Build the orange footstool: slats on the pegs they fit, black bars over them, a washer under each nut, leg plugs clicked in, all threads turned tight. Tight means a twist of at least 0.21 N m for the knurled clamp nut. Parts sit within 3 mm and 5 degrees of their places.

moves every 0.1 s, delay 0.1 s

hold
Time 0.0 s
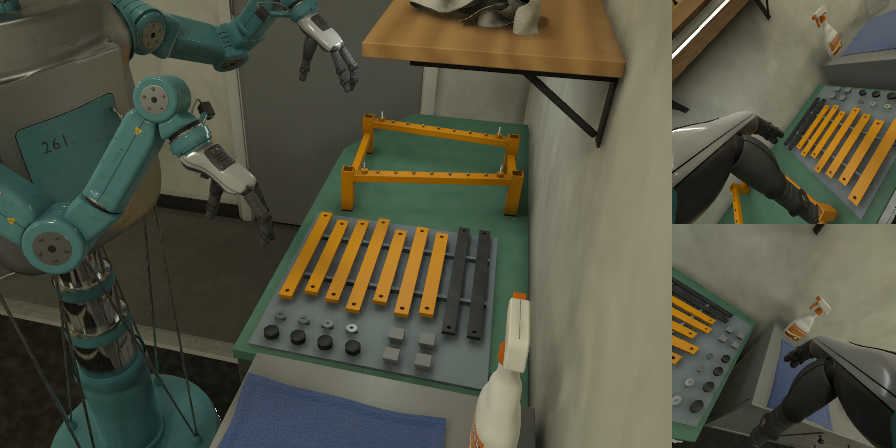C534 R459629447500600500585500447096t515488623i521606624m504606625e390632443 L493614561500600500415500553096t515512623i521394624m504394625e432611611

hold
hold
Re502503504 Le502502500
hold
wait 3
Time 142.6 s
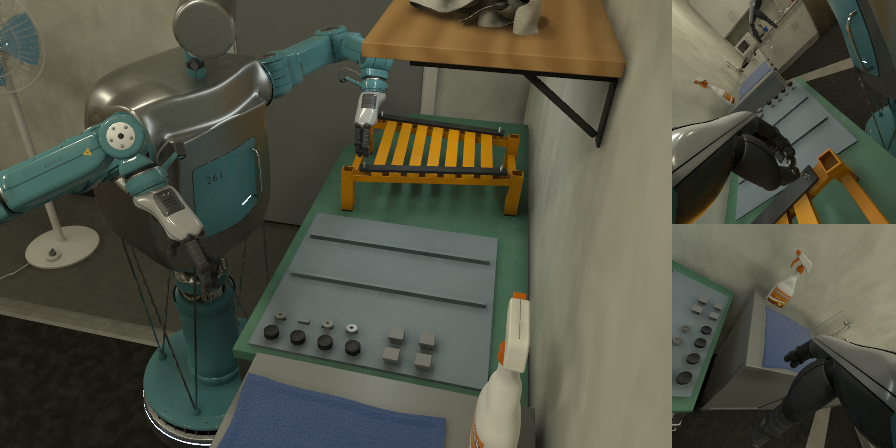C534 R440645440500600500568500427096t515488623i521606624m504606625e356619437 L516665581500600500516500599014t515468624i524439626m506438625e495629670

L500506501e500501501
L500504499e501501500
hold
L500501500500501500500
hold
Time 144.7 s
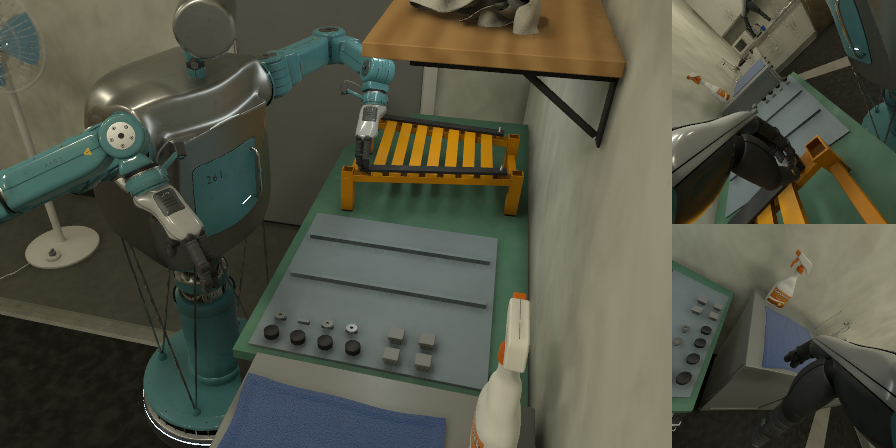C534 R440645440500600500568500427096t515488623i521606624m504606625e356619437 L516674582500600500517500599014t515468624i524439626m506438625e494629670

L500502500
L500504500t500494499i500504499m500502500
Lt500498500i500501500m500501500
Lt500501500i500499500m500499500
Li500498500
Lt501501499i500497500m500498499
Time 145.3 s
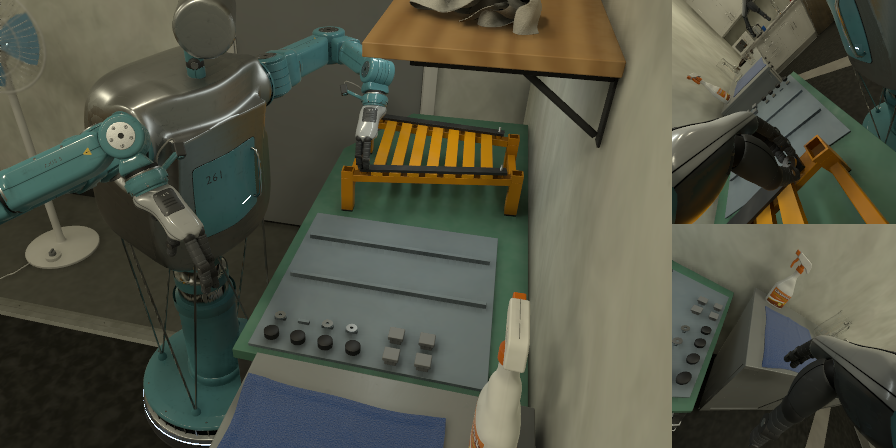C534 R439645440500600500568500427096t515488623i521606624m504606625e356619437 L516675582500600500517500599016t514470625i524439626m506437625e494629670

Lt501502500i500496501m500497500
Lt501505499i500491500m500494500
Lt500506500i500489500
Lt500504500i500489500m500497500
L500501500i500497500
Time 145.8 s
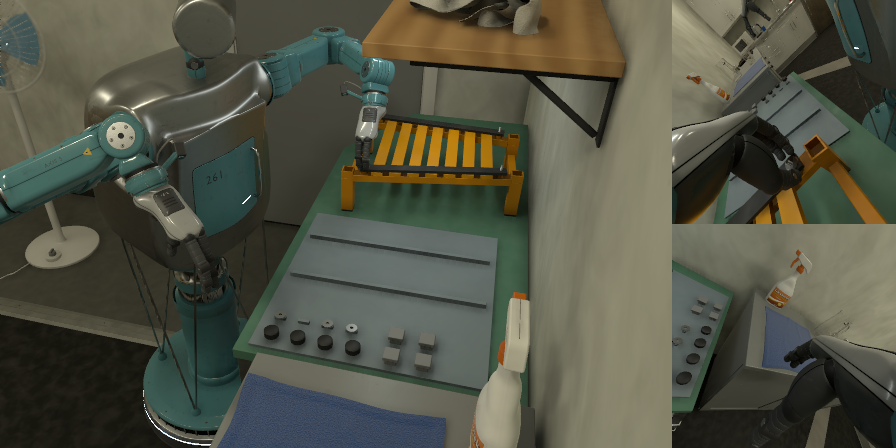C534 R440645440500600500568500427096t515488623i521606624m504606625e356619437 L516675582500600500517500599029t515475624i524431625m506431625e494629670

Li500502500
hold
L500498500t500499500m500501501
L500493500t500496499m500501500
L500487499t501492499i500502500m500502500
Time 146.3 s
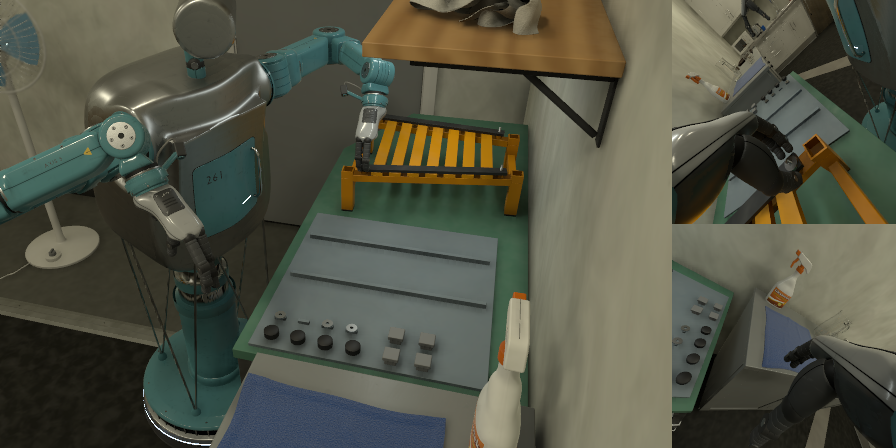C534 R440645440500600500568500427096t515488623i521606624m504606625e356619437 L516675582500600500517500599030t515476624i524431625m506431625e494629670

L499481492t500499500i500501500m500501500
L497480484500499500500
L494486472
L492493463t500502500
L491498454500499500500
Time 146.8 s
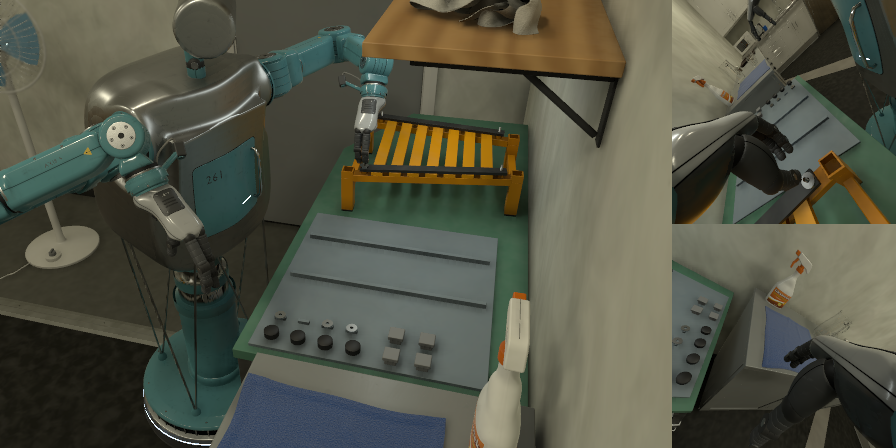C534 R439645440500600500568500427096t515488623i521606624m504606625e356619437 L515666573500600500516500599026t515473624i524432625m506433625e505626663

L489503448e543487459
L488507446499499500500e540486453
L489511446499499500500e536487450
L489513447499499500500e532494446
L489514447499499500500e527498443
